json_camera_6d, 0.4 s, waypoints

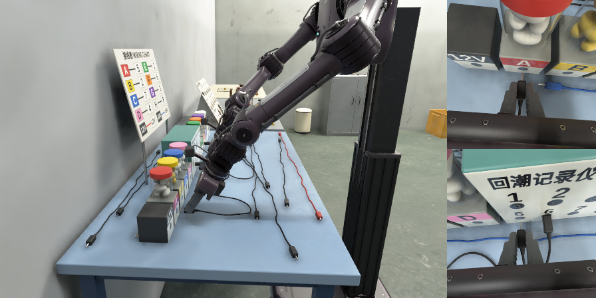R -75 60 1140, -54 79 29, 6 -31 95, 13. L -93 162 848, -54 79 29, 5 -31 95, 13. Base. Camera 462, 0 -95 -31
{"right": {"position": [-0.075, 0.060, 1.140], "rotation": [-0.839, -0.532, -0.117, 0.064, -0.308, 0.949], "gripper": 0.013}, "left": {"position": [-0.093, 0.162, 0.848], "rotation": [-0.840, -0.528, -0.127, 0.054, -0.314, 0.948], "gripper": 0.013}, "base": [0.000, 0.000, 0.000]}

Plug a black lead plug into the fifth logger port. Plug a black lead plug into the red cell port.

{"right": {"position": [-0.085, 0.060, 1.140], "rotation": [-0.839, -0.532, -0.117, 0.063, -0.308, 0.949], "gripper": 0.000}, "left": {"position": [-0.104, 0.162, 0.848], "rotation": [-0.840, -0.529, -0.120, 0.063, -0.314, 0.947], "gripper": 0.000}, "base": [0.000, 0.000, 0.000]}
